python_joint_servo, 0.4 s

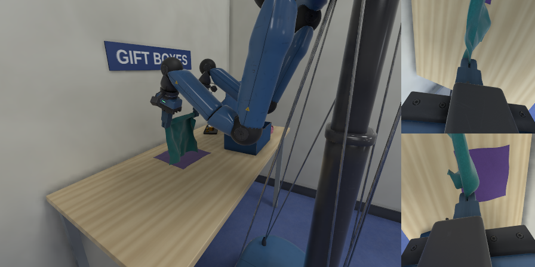R joints -31 15 114 -3 -112 -62, 483 18 280, 27 11 -96, 96 2 28, 3. L joints 6 4 129 8 -113 -91, 475 232 280, 34 -9 -94, -94 -4 -34, 2. Torso joints 797. Base. Camera -65 743 471, 56 -77 -31, -82 -57 -4
right.servo_j([-0.549, 0.269, 1.987, -0.054, -1.961, -1.085])
right.gripper.move(0.003)
left.servo_j([0.112, 0.068, 2.243, 0.134, -1.971, -1.581])
left.gripper.move(0.002)
torso.move(0.797)
base.move(0.000, 0.000, 0.000)

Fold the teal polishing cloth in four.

right.servo_j([-0.576, 0.302, 1.915, -0.154, -1.970, -1.099])
right.gripper.move(0.004)
left.servo_j([0.059, 0.100, 2.189, 0.009, -1.976, -1.590])
left.gripper.move(0.000)
